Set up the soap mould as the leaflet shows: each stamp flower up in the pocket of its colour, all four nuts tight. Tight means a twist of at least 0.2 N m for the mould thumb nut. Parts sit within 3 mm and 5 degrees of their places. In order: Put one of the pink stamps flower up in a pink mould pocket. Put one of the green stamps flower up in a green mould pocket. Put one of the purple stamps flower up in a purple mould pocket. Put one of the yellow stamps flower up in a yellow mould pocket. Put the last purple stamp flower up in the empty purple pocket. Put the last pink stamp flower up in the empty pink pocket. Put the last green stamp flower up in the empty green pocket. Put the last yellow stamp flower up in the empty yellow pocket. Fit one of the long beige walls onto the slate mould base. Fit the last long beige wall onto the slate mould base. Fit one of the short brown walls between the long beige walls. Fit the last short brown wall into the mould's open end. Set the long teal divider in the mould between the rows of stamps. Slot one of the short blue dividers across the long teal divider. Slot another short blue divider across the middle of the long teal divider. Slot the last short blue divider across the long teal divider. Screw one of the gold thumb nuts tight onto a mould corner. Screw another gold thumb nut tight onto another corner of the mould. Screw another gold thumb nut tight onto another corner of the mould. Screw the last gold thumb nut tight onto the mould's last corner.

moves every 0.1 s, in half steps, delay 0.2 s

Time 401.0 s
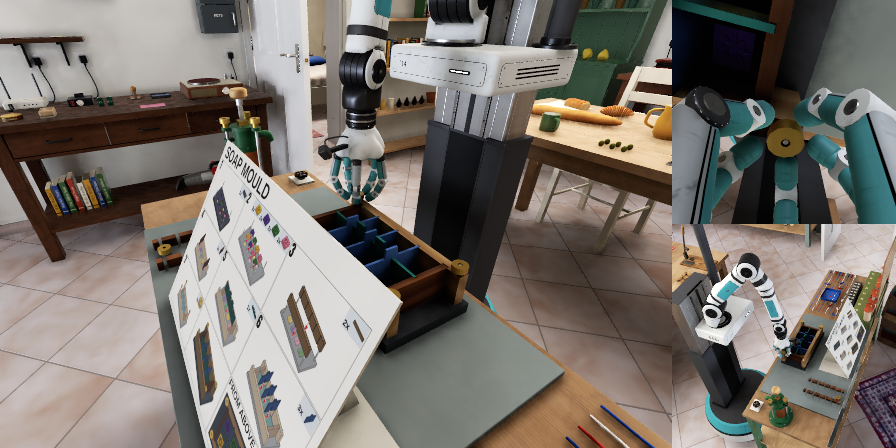C531 R513586421500600500518500598034t500475647i524492647m515520647r485520647l476493646e532425442

Rm499500500
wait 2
R502486504t500503500i497501500m498497500r502498500l502500500
R502470504t500506500i495502500m497495500r503496500l504501500
R501450502m497495500
R499434503t500504500i495502500m497496500r503496500l504501500
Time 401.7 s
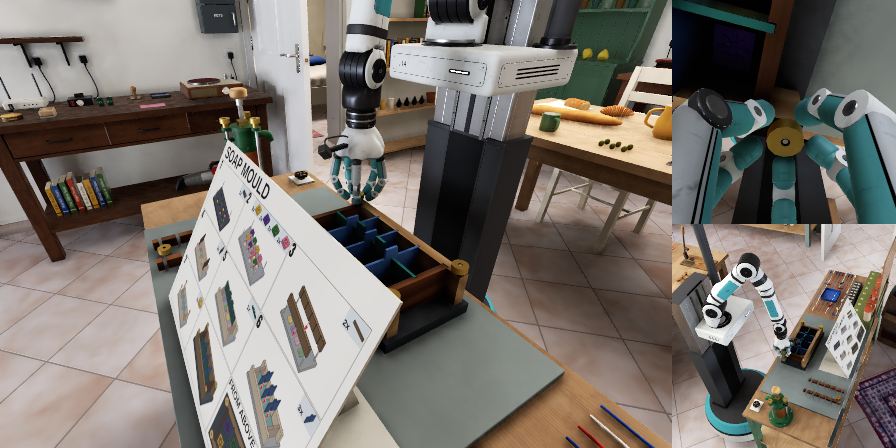C531 R513583421500600500518500598030t500478647i522493647m514519647r486519647l478493646e533423444

R499416503t500502499i497501499m498498499r501498499l502500499
R498406501500498500500t500506497i492502496m495493496r505493496l507502497
R487416499500488500500t500501500i499500500m499499500r501499500l502501500
R472434495501476502500t500499501
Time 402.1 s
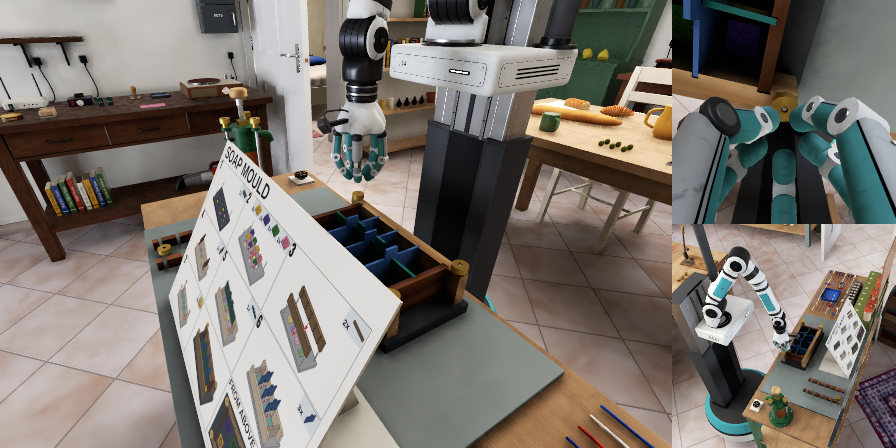C531 R512566421500600500518500598019t500483646i517495646m510514646r489514646l482494646e544412456

R451452489500458504500
R434466484501442506500
R422478482501434508500
R417486480501432508500
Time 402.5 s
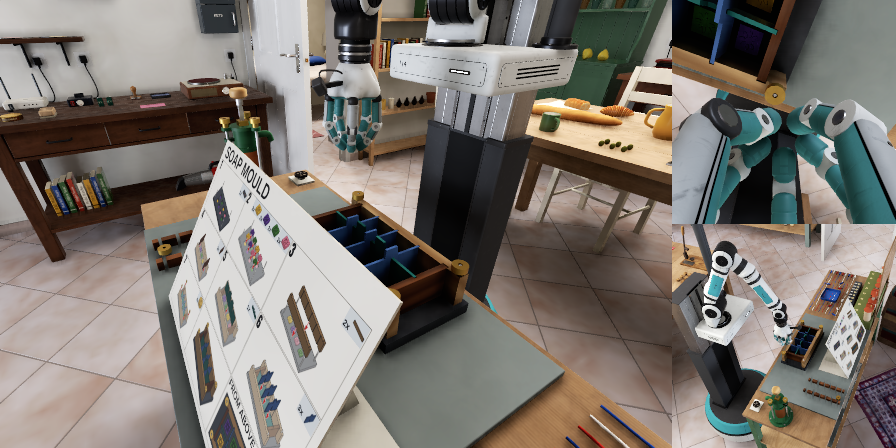C531 R502554418497600499487500599019t500482647i517495647m510514647r490514646l483495646e547409462

R414494479501430508500
R414500479502432510500
R414504479504432509500
R415506481504432509500
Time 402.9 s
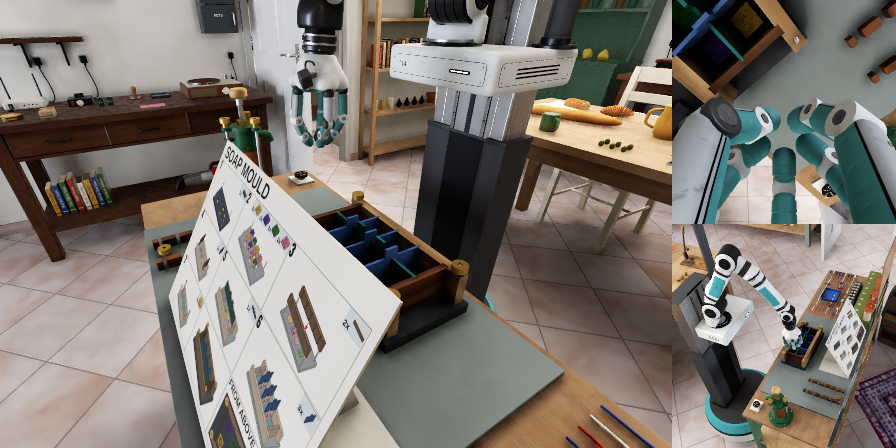C531 R486553414492600498445498583019t500482647i517494647m510514647r490514646l483495646e539413459

R413508482505432511500
R412508480506432513500
R414510479508434512500
R414512479508434512500
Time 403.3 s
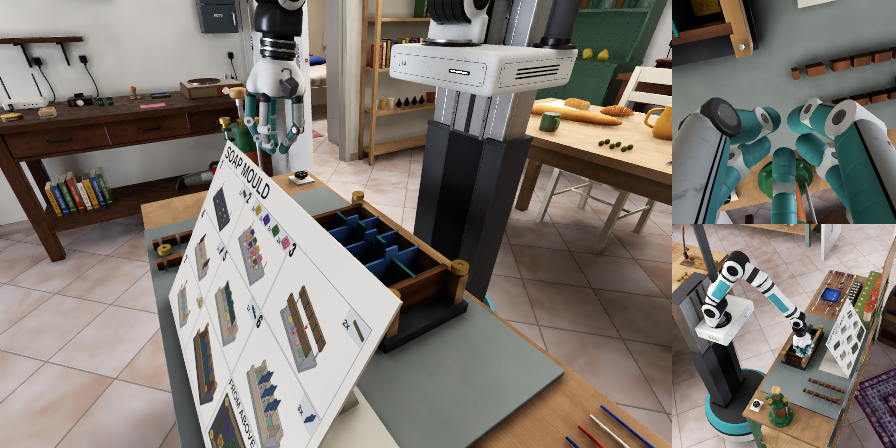C531 R466555409487599496411490545019t500482647i517494647m510514647r490514646l483495646e529420454

R414516479509434511500
R415516481509434511500
R415518481509434511500
R415520481512434512500
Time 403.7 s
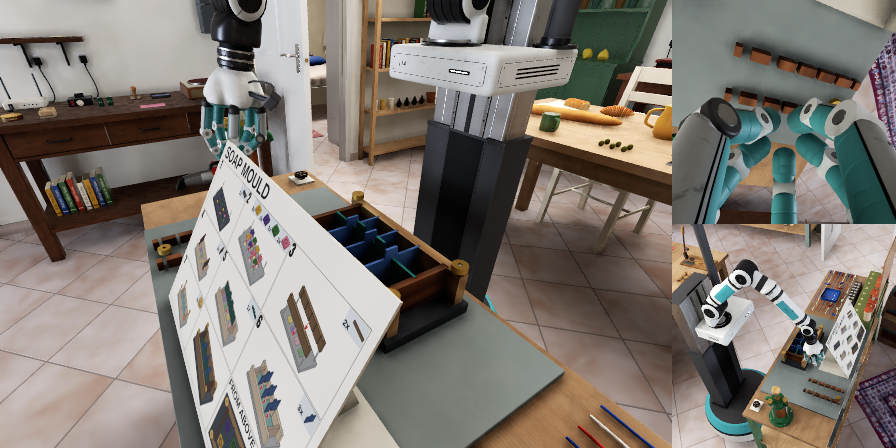C531 R447558404482598495402481496019t500482647i517494647m510514647r490514646l483495646e519429450

R417522480512434512500
R418524478512436512500
R417528480513436514500
R419532481515436513500
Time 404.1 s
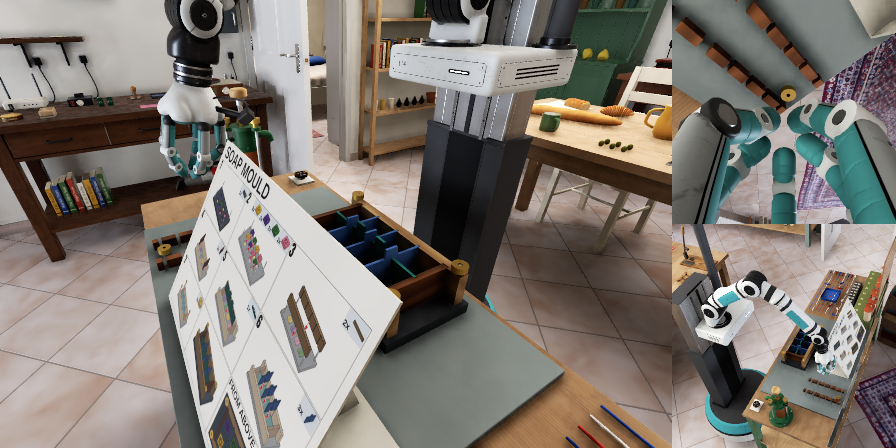C531 R428563399477597493418477447019t500482647i517494647m510514647r490514646l483495646e509442447

R422538482515436513500
R429544484515438513500
R446552487512450512500
R461558491509466509500
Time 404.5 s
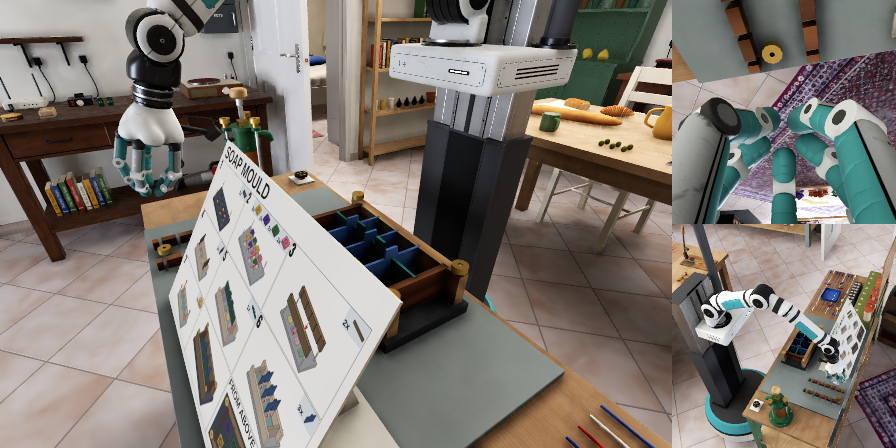C531 R410571394472596492455480413019t500482647i517494647m510514647r490514646l483495646e501459444

R479570496505482506500
R494578501
R501566502
R503544503
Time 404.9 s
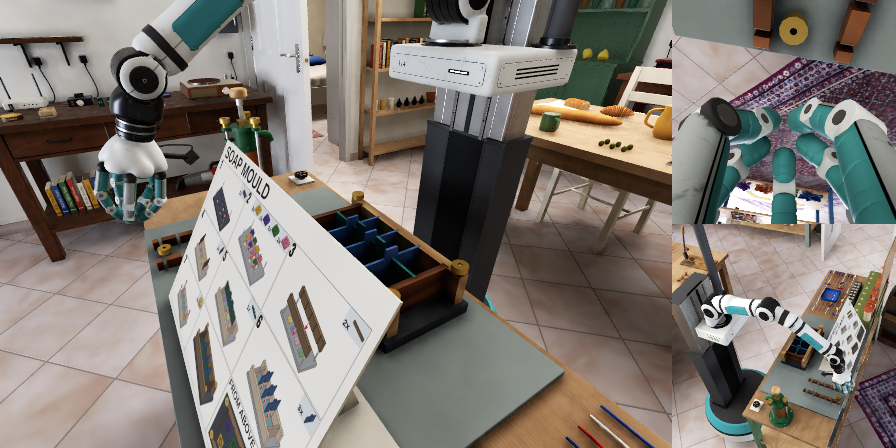C531 R402586392469595492476484404019t500482647i517494647m510514647r490514646l483495646e497475442

R503522503
hold
R501498502
hold
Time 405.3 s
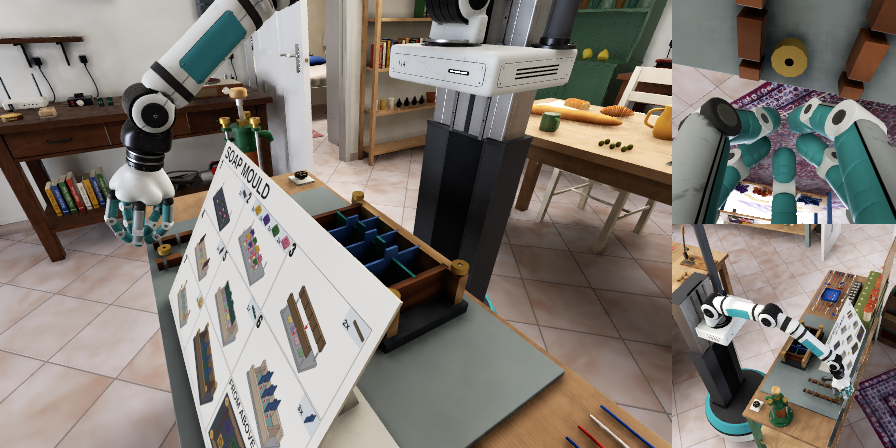C531 R402595392469595491476483404019t500482647i517494647m510514647r490514646l483495646e496480442

R501500502
R501512502
R502524504
R502532504
R502532504
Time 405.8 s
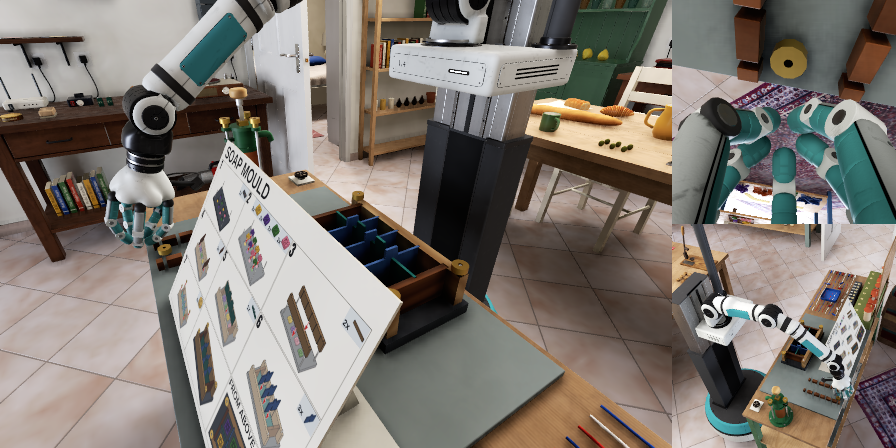C531 R402597392469595491476483404019t500482647i517494647m510514647r490514646l483495646e496482442

R501524502
R501514502
hold
hold
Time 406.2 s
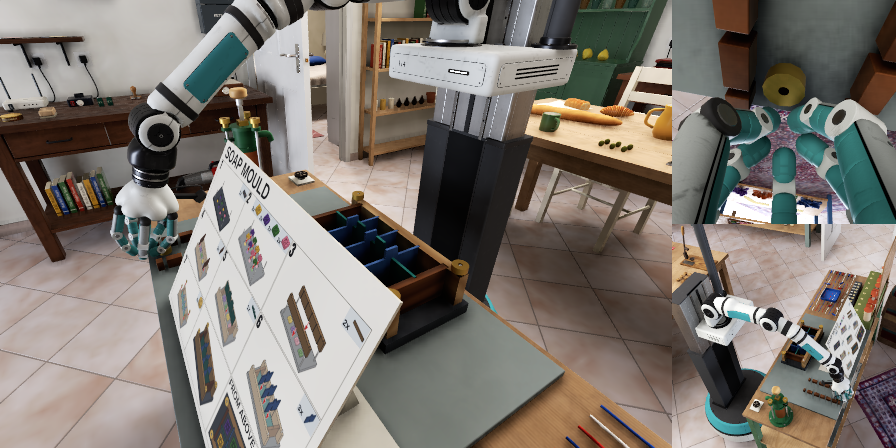C531 R402603392469595491476483404019t500482647i517494647m510514647r490514646l483495646e496488442

hold
R507498506
R512498508
R515496509
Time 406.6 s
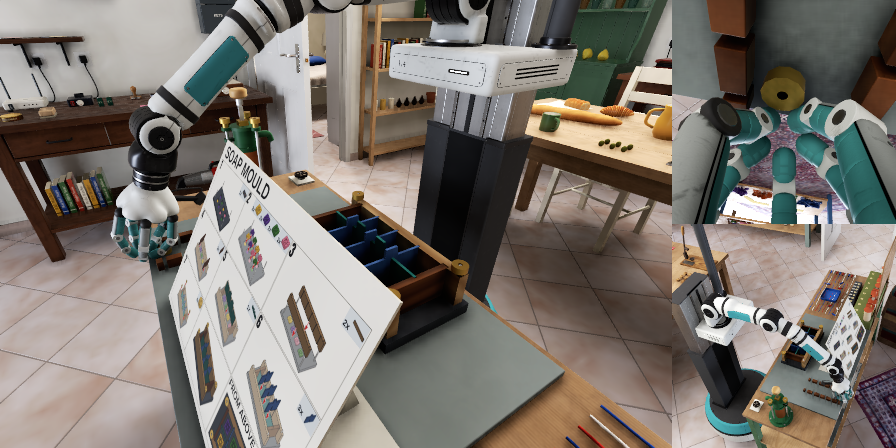C531 R403604393469595491476483404019t500482647i517494647m510514647r490514646l483495646e496487442

R517496510
R521498513
R524498514
R529498516499500498500
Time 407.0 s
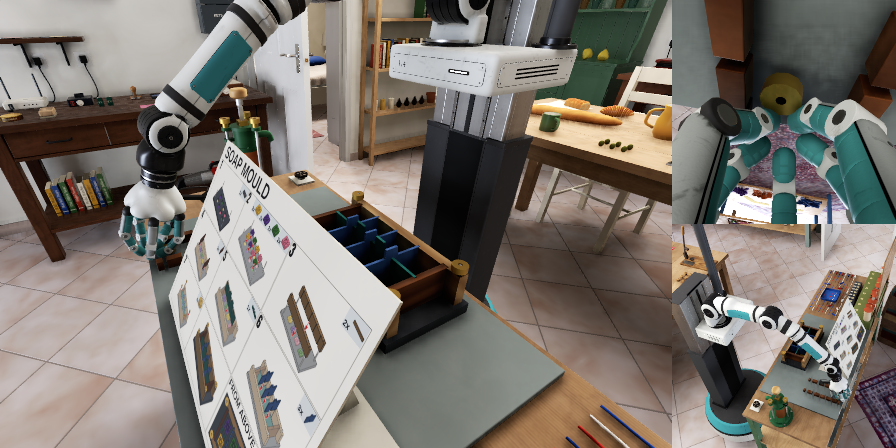C531 R407603395468594491476483404019t500482647i517495647m510514647r490514646l483495646e496482442

R532498518498502496500
R534500522498504495500
R536500521498506490500
R538500522499506487500
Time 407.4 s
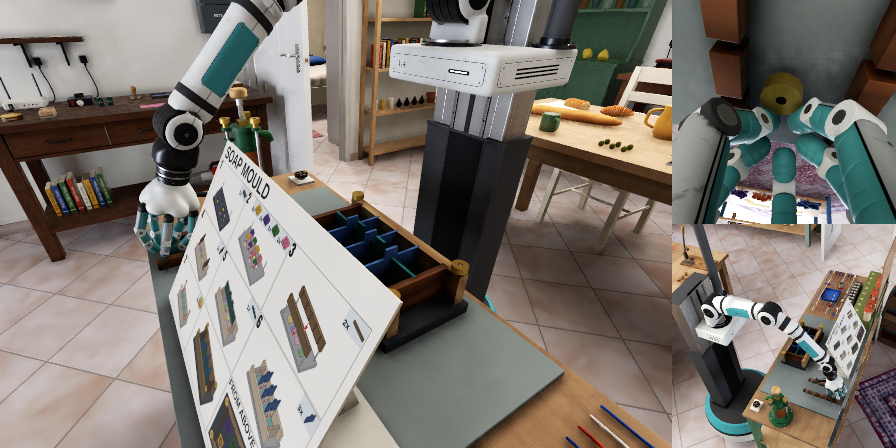C531 R413604398470595491474483405019t500482647i517495647m510514647r490514646l483495646e497475442

R539500524498508486500
R540500526498508486500
R542500525499508487500
R544498524500508489500
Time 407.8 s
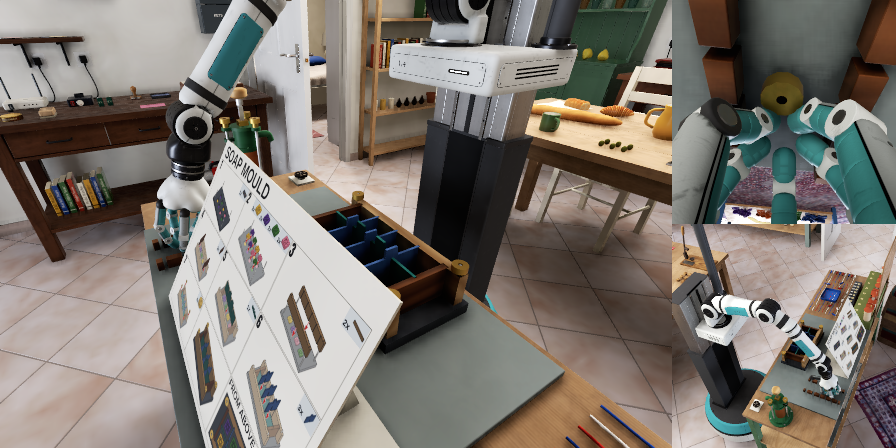C531 R423604403480598491466485407019t500482647i517495647m510514647r490514646l483495646e497470444

R545498526500508489500
R545498526501504493500
R547500527
R547498527501500497500
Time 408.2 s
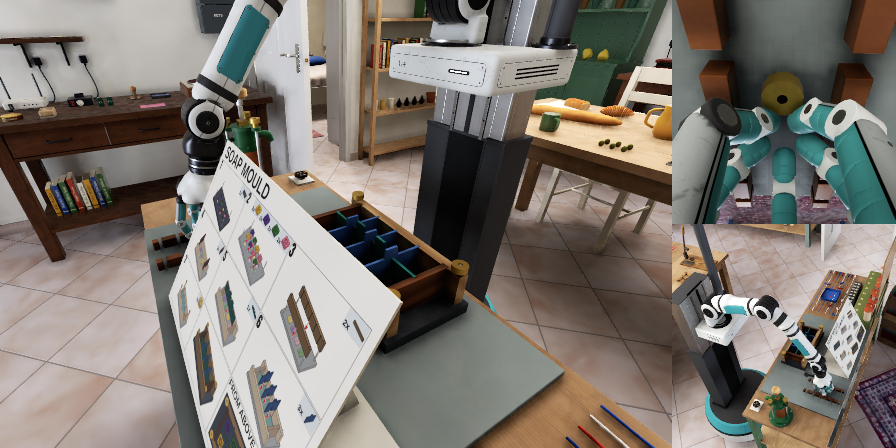C531 R433604408486599492462487409019t500482647i517495647m510514647r490514646l483495646e498464445

R545498526
R542498525
R542500525
R540498526
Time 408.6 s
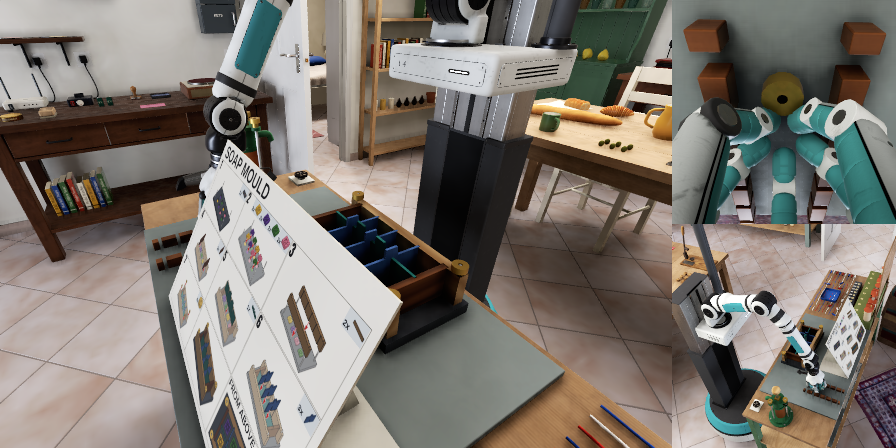C531 R441604413486599492461487409019t500482647i517495647m510514647r490514646l483495646e500458447

R537498523
R534498522
R533498520
R528498518
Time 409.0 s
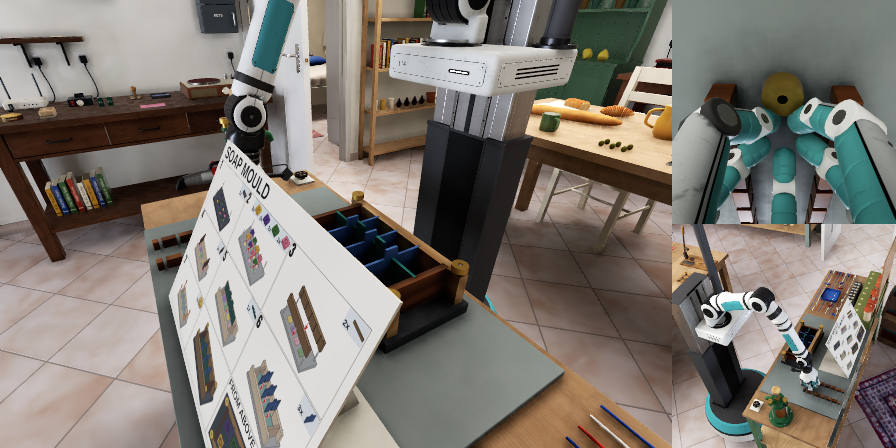C531 R450604418487599492461488409019t500482647i517495647m510514647r490514646l483495646e502453448

R524500515
R521498513
R518498512
R512498508
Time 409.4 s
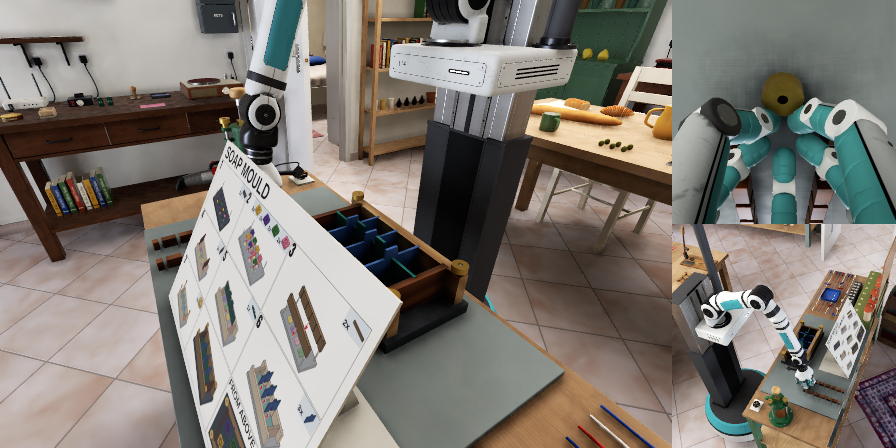C531 R455604421487599492461488409019t500482647i517495647m510514647r490514646l483495646e503451448

R507498506
R502494504
R498486501
R498470501
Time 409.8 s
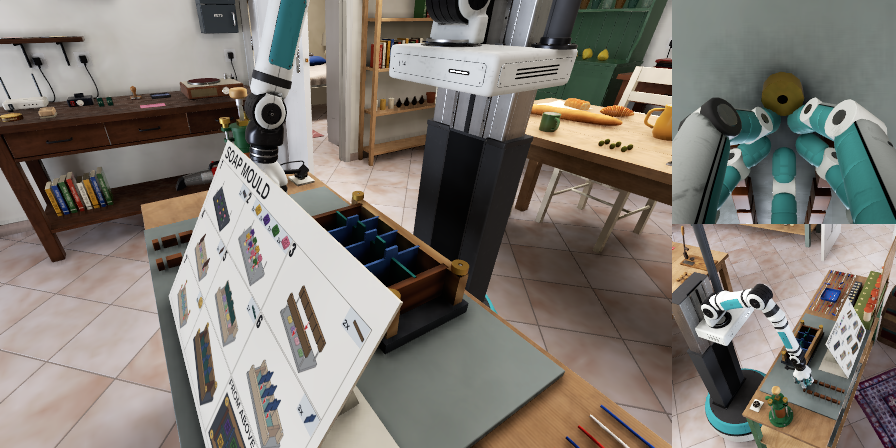C531 R457604422487599492461488409019t500482647i517495647m510514647r490514646l483495646e503450448

R501460502
R501472502
R501490502
hold
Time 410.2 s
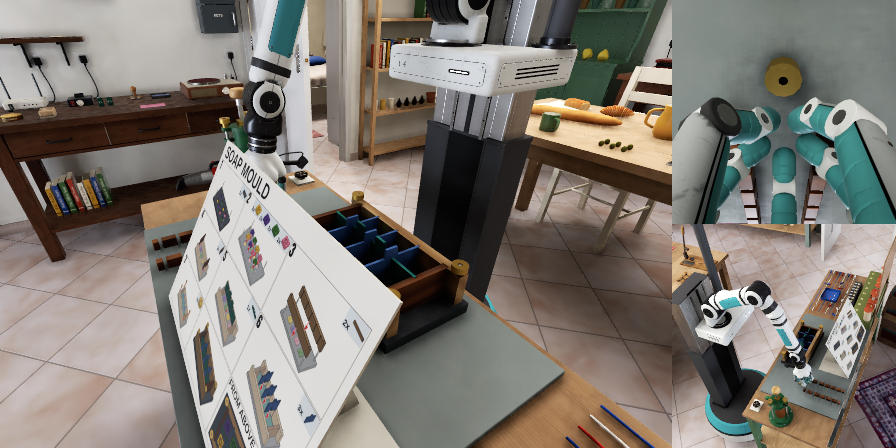C531 R456598422487599492461488409019t500482647i517495647m510514647r490514646l483495646e505445450

hold
R502490504500494500500t500497500i503499500m502503500r498503500l497499500
R503480503502484499500t500493500i506498500m504506500r496506500l494498500
R507478506506466499500t500492500i508497500m505508500r495507500l492497500
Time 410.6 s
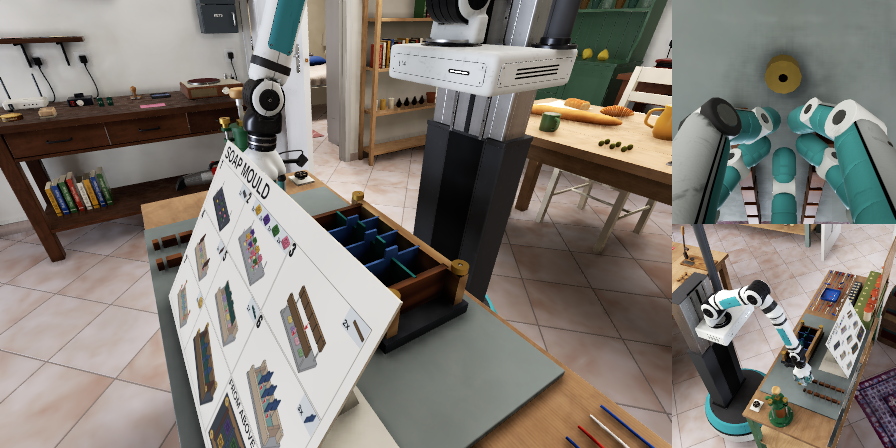C531 R456597422487599492463488408020t500481647i518494647m510514647r490515646l482494646e506445450

R510482508510448498500
R513490510512434497500
R516494511512422497500
R518498512511416495500t500499500r499501500
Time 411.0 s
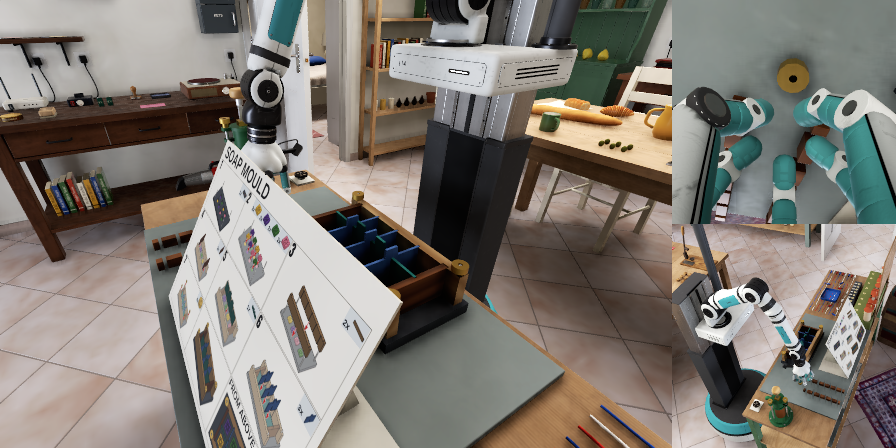C531 R459594423491600495506496400037t500474647i525492647m515522647r485521646l475492646e507442451

R518500512510418493500
R514502511508428494500
R511502510506440493500
R510502507502456495500
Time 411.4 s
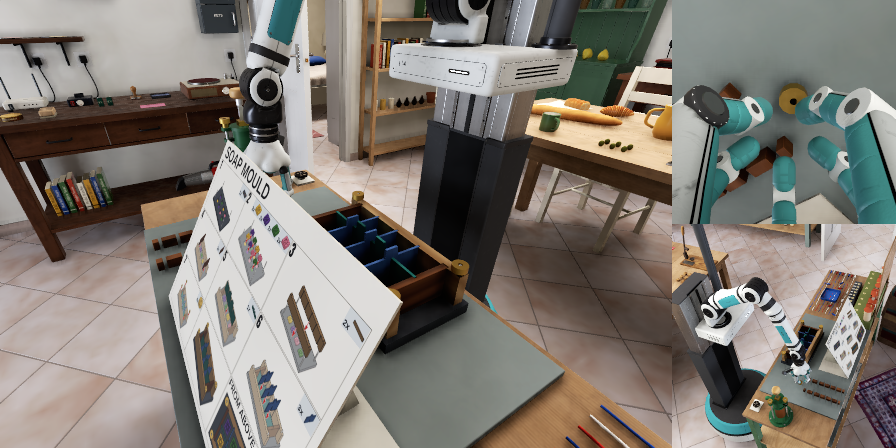C531 R462594426498600499560500420038t500473647i525492647m515522647r484522646l474492646e507442451

R506504504501470497500
hold
R501500502500496500500
hold
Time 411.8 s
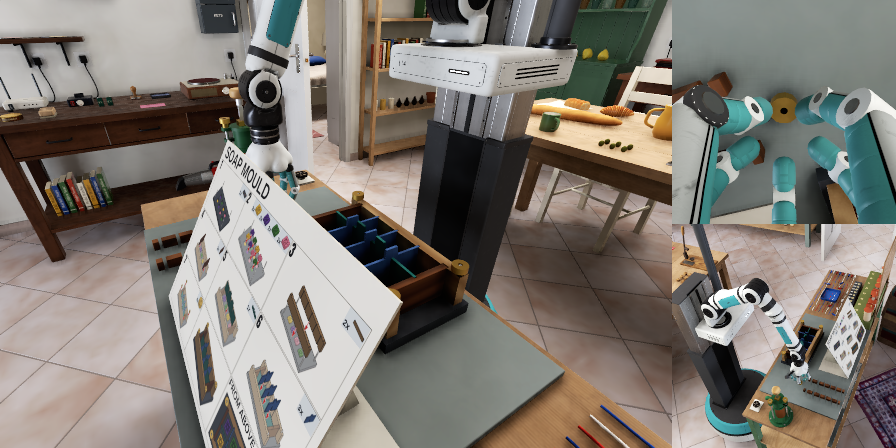C531 R464595426500600500574500432038t500473647i525492647m515522647r484522646l474492646e507443450

hold
R501512502
R501526502
R499536503
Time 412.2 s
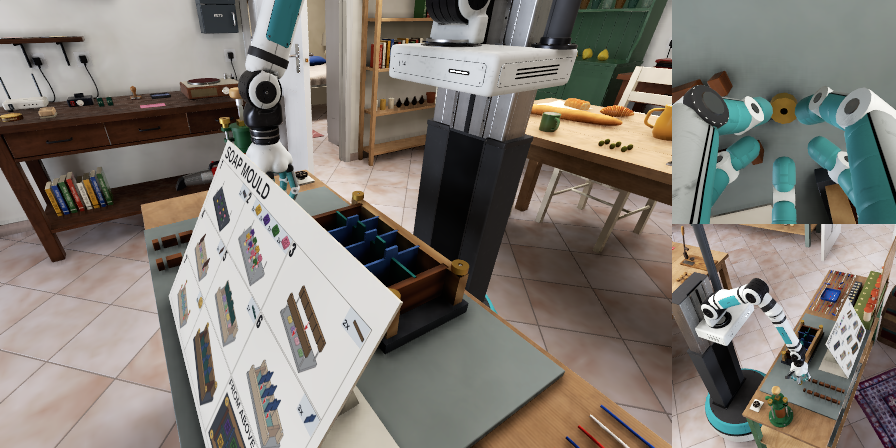C531 R463596426500600500574500433038t500473647i525492647m515522647r484522646l474492646e506444450

R499538503
R502532504
R502520504
hold
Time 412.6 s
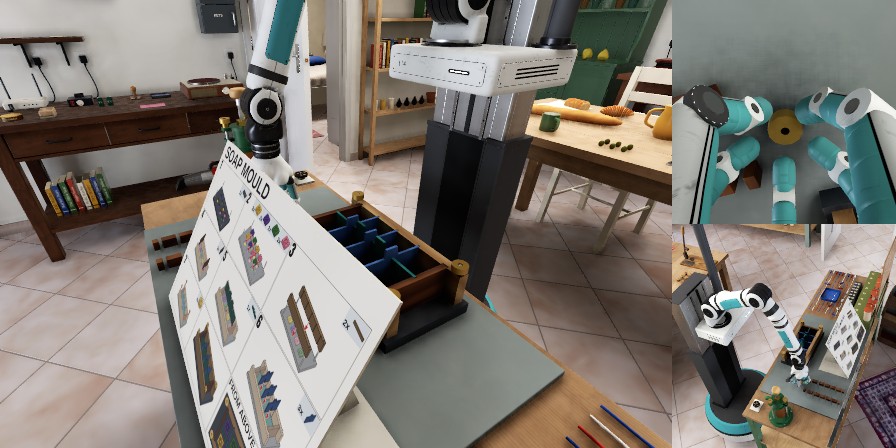C531 R463605426500600500574500433038t500473647i525492647m515522647r484522646l474492646e503450449

R501500502
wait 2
Rt500504500i496501500m498496500r502497500l503501500
Rt500508500i493502500m496493500r504495500l506502500
Rt500511500i490503500m494491500r506492500l509503500
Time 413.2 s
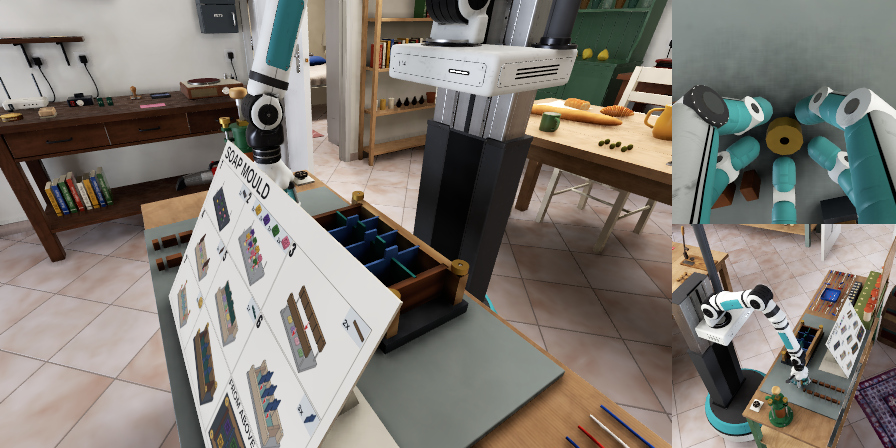C531 R463605426500600500574500433038t500473647i525492647m515522647r484522646l474492646e503451448

Rt500506500i495502500m496495500r503496500l504502500
Rt500505499i494502499m497496499r503496500l505502500
Rm497496497r502497498l503501498
Rt500508496i489504494m493490494r506491495l510503495
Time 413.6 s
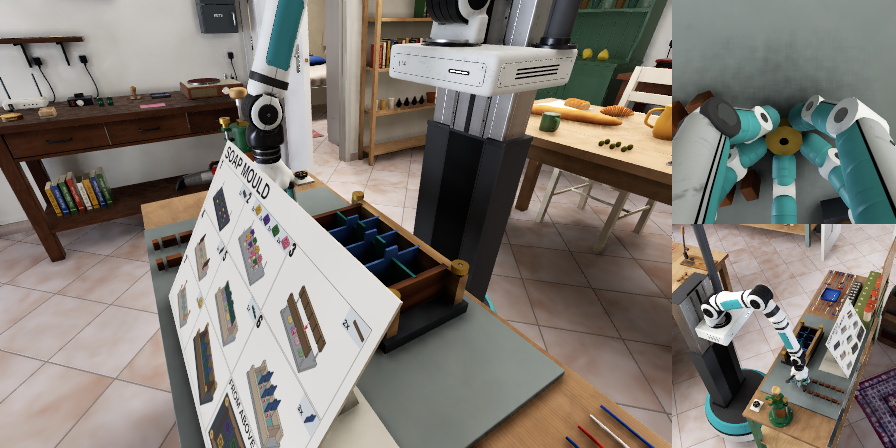C531 R463605426500600500574500433024t500481648i519494647m511516648r488517647l480494647e503451448

Rt500513493i483506490m489485490r510486490l516505491
Rt500514492i481506488m488483489r512485489l518505490
Ri482506489
Rt500511494i485505491m490486491r510488492l514504492
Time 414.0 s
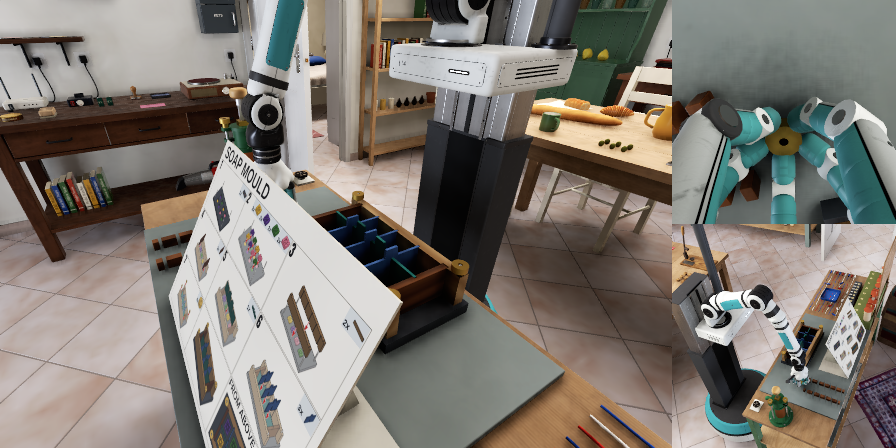C531 R463605426500600500574500433021t500483647i517494647m510515647r488515646l482494646e503451448

Rt500509495i488505493m492488492r509490493l512503493
hold
hold
R501480502l512503494
R503460501
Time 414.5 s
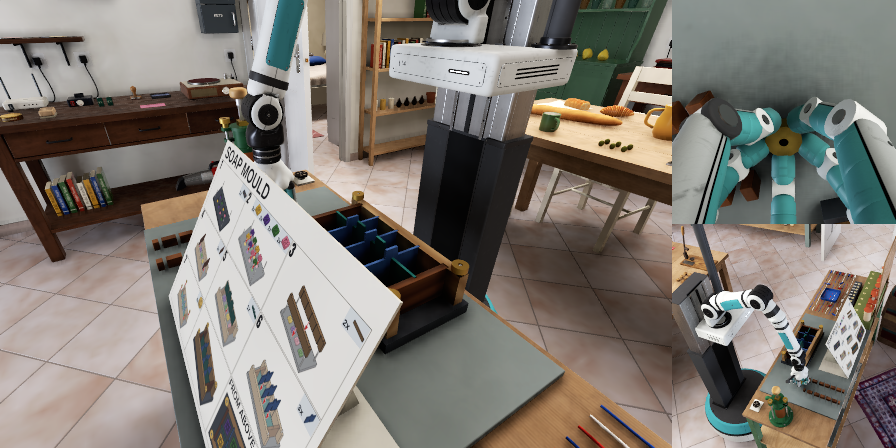C531 R463605426500600500574500433021t500483646i517494647m510515647r488515646l482494646e503451448

R504434498500494500500
R508416494500486500500
R517410484500470500500t500510495i487505492r510490493l513503493
R527416472502452499500t500511495i486505492m491487492r510489493l514503493
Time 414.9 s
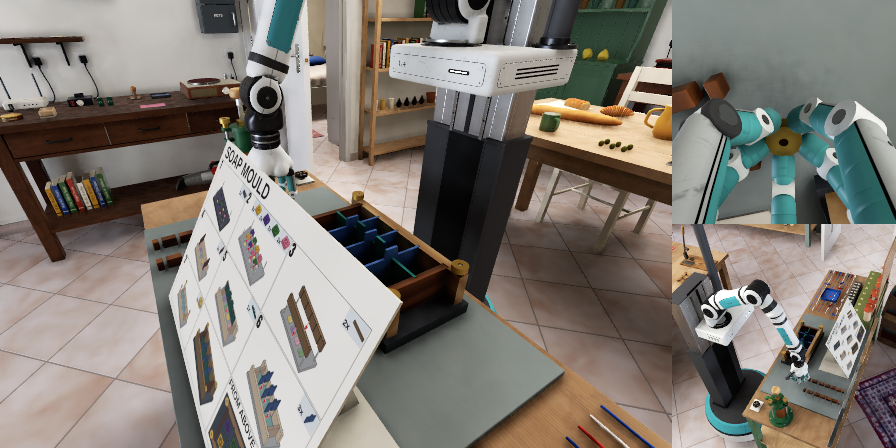C531 R465590425500600500579500439021t500483646i517494647m510515647r488515646l482494646e508441451

R537434461502436499500t500512494i484506491m490486490r511488491l516504492
R544456452500426500500t500513493i482506490m489484489r512486490l517504491
R549478447499420498500
R547490448499420498500
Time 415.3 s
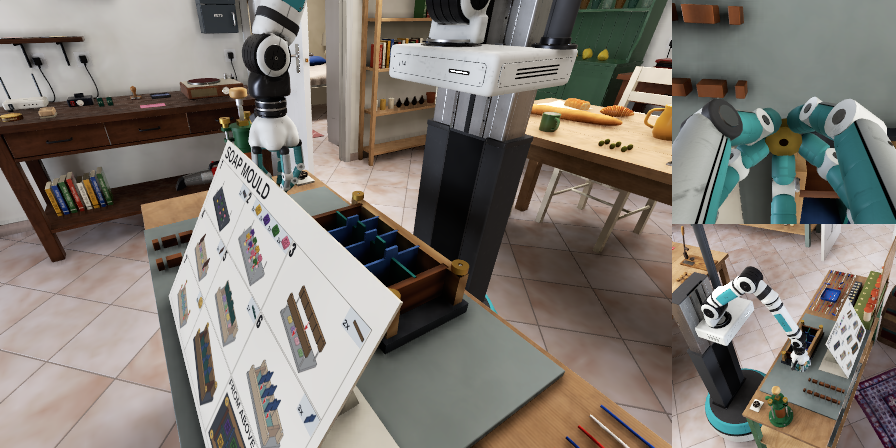C531 R472578417499600500597501477020t500483647i517494646m510514647r489515646l482494646e518431449

R543500454500428500500l517504490
R536504464500438500500
R525508478499456498500
R514510487497472499500
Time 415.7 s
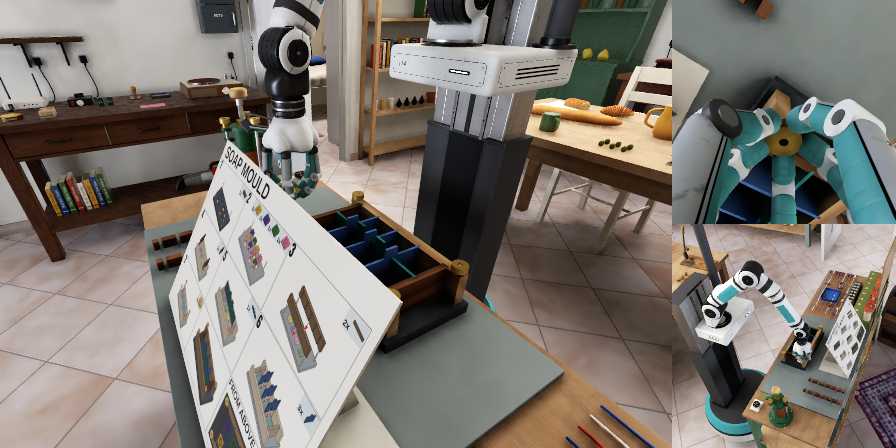C531 R481578406500600501595500531020t500483647i517494647m510514647r489515646l482494646e523430444

R506506495498486501500t500511494i485506491m490486491r511489492l514503492
Rt500509495i488505493m492489493r509491494l512502494
hold
hold
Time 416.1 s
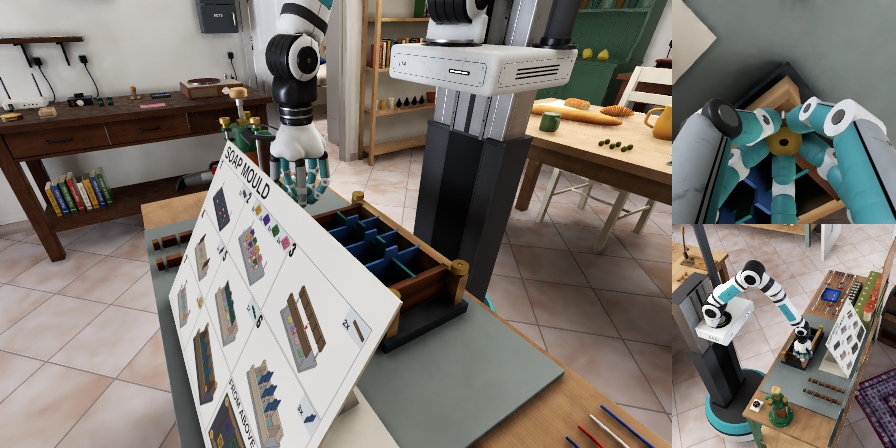C531 R483580404500600500590500544021t500483647i517494647m511515647r489515646l482494646e524431442

R501502502
R501508502
R501510502
R502506504
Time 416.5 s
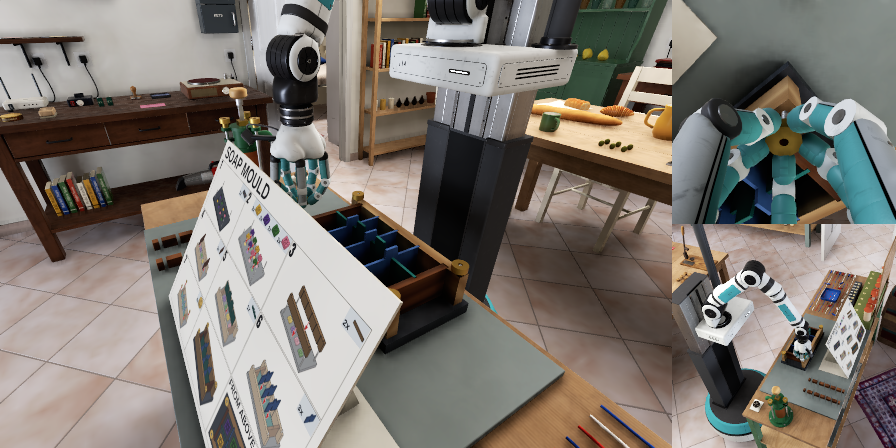C531 R483581404500600500590500544021t500483647i517494647m511515647r489515646l482494646e523432442

R502506504
R499506503
R499506503
R501508502t500510495i486506492m491487492r511489492l514502493
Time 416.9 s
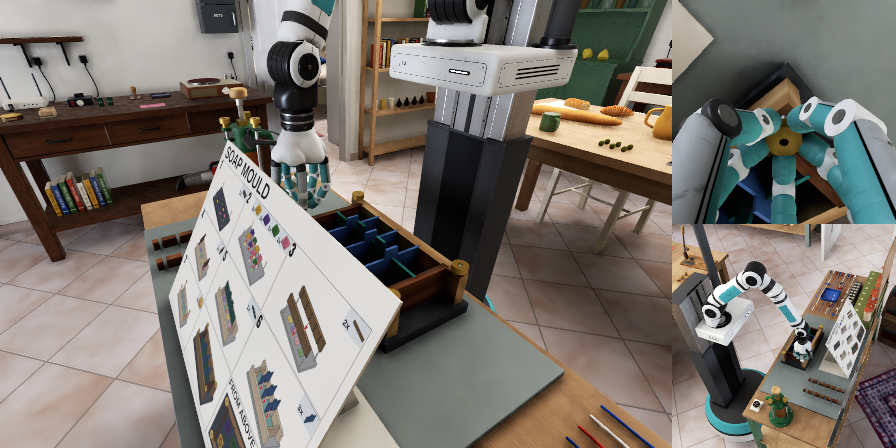C531 R483582404500600500590500544021t500483646i517494646m511515647r488516646l482494646e523433441

Rt500512494i484506491m490485490r512488491l516502492
Ri483507490m489484489r513486490l517503491
hold
Rt500513493r513486489
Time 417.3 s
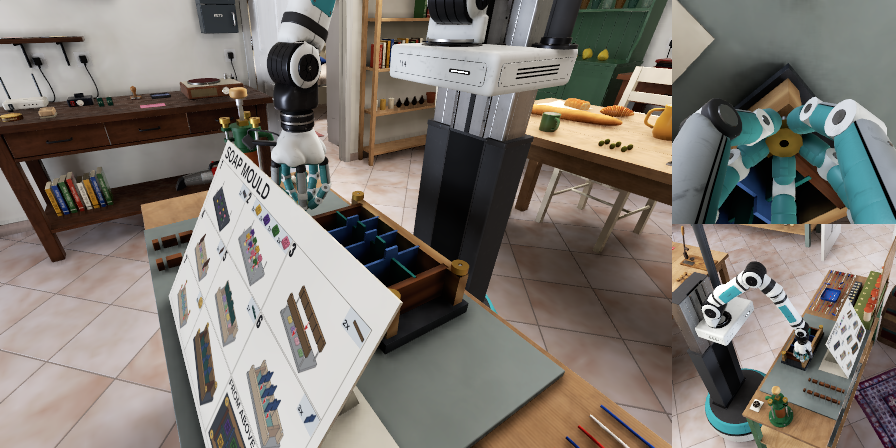C531 R483582404500600500590500544020t500483646i517494646m510515647r489515646l482494646e522433441

hold
R500502504
R500500504
R500500504
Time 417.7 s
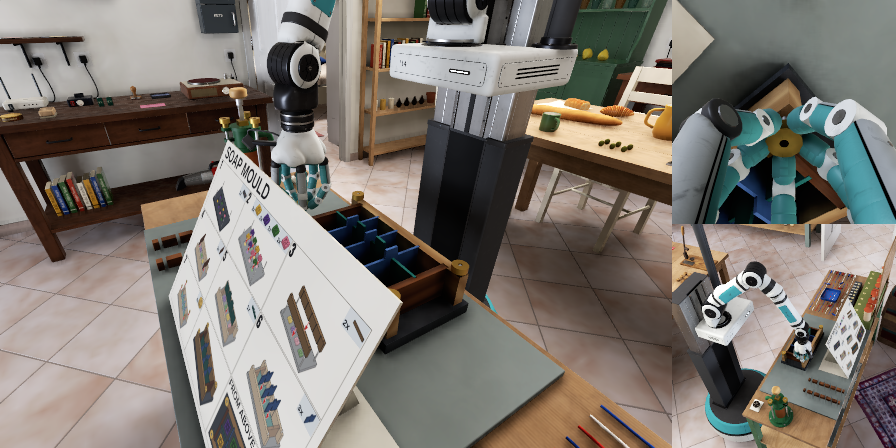C531 R483582404500600500590500544020t500483646i517494646m510515647r489515646l482494646e522433441

R500498504t500509495i488505493m492489493r510491493l512501494
R500498504
R499502503
hold
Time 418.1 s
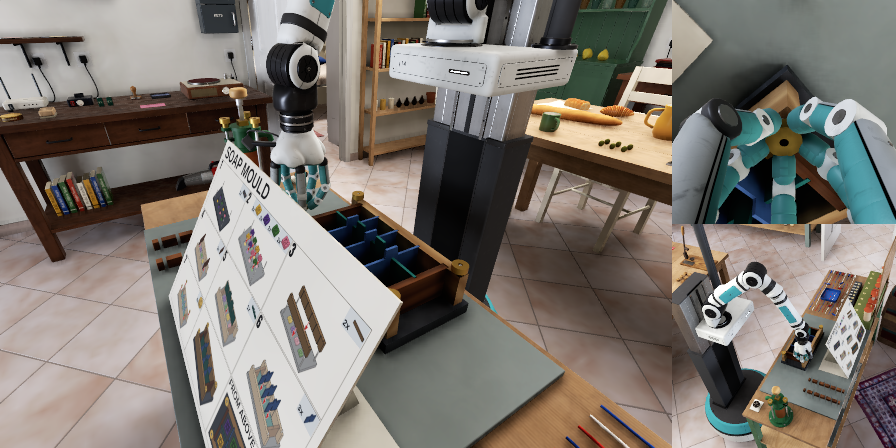C531 R483583405500600500590500544021t500483646i517494647m511515647r489515646l482494646e522433441

R501500502
hold
hold
R502502504
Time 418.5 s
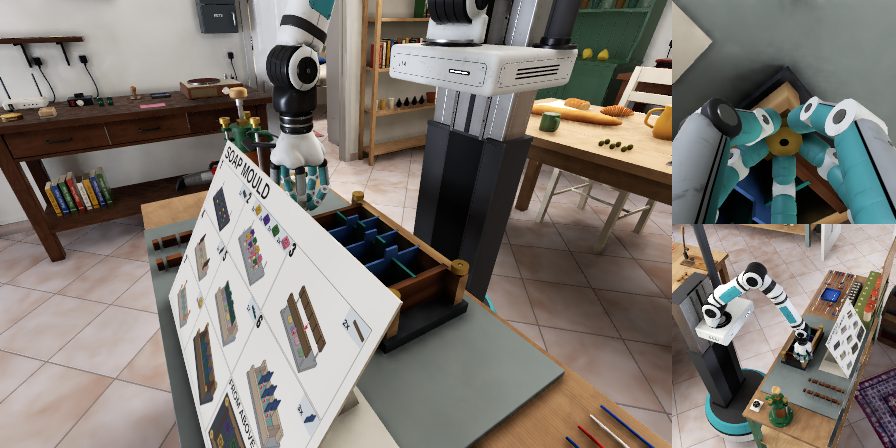C531 R483583404500600500590500544021t500483646i517494647m511515647r489515646l482494646e522434441

R502504504500504500500
R501506502500512500500
R501506502500526500500
R502504504500556500500
R500500504500586500500t500510495i486506492m490487492r511490492l514502493
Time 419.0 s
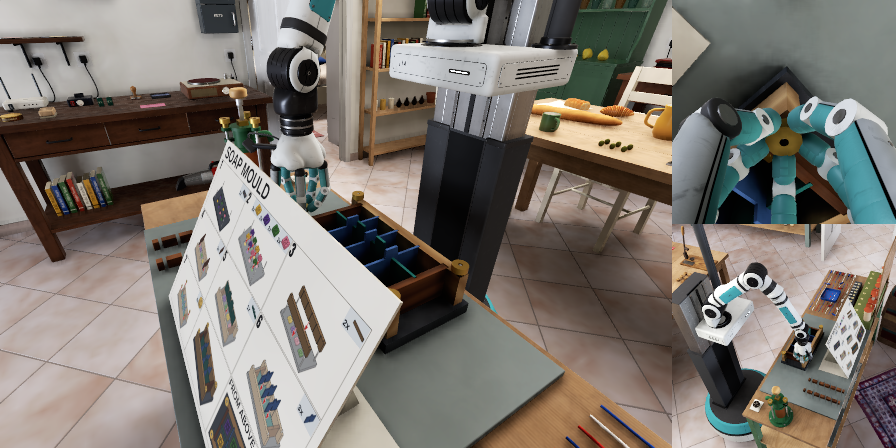C531 R483585404500600500593500537021t500483646i517494647m511515647r489516646l482494646e521435440

R500500504499600498500t500512494i484506490m489486490r512488491l516503491
R500500504500604500500t500513493i482507489m488484489r513487490l517503490
R501500502500604500500
R501500502500602500500i483507490
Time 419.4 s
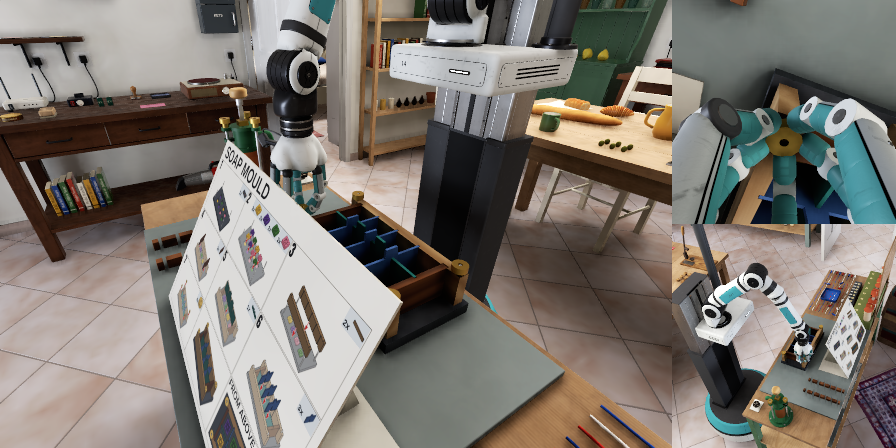C531 R483585405500600500594500465020t500483646i517494646m511515647r489516646l482495646e521435440

R501500502500602500500l517502491
R501500502500604500500
R499500503500604500500
R499500503500602500500
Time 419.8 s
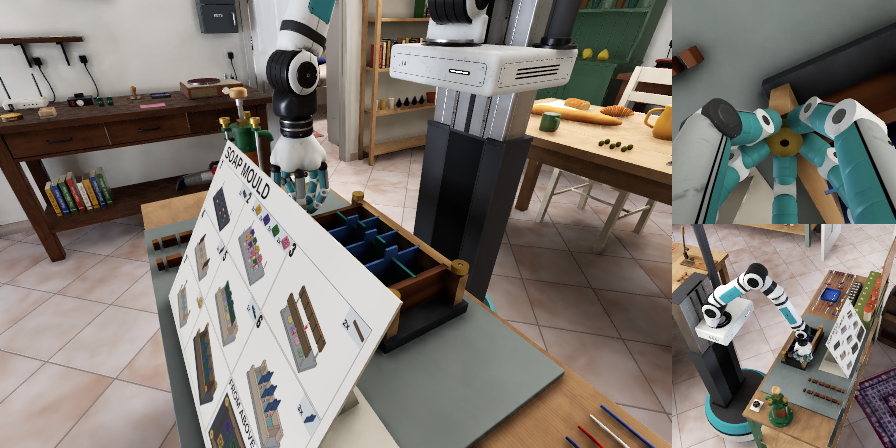C531 R483585405500600500550500414020t500483646i517494646m511514647r489516646l482495646e521435440

R499500503498602501500
R499500503498604501500
R499500503500604500500
R499500503500602500500
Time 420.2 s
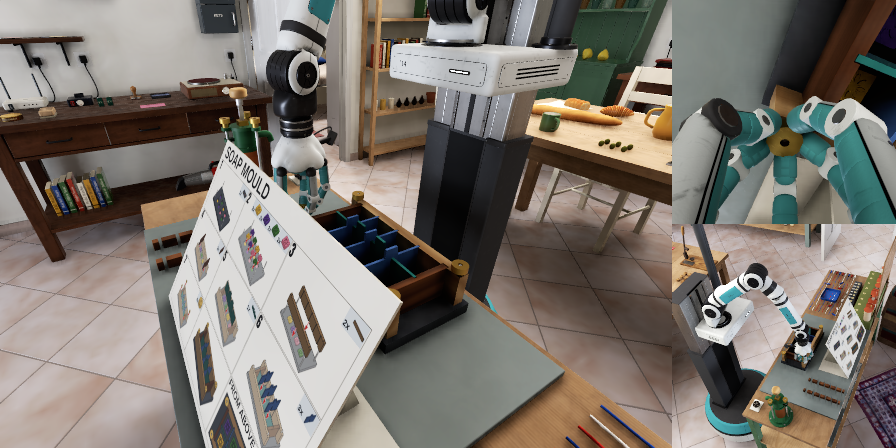C531 R483585405500600500475500403020t500483646i517494646m511514647r490516646l483495646e521435440

R499500503500602500500
R499500503500602500500i483509489m486485489r512486490l517501491
R499500503500604500500
R499500503500604500500
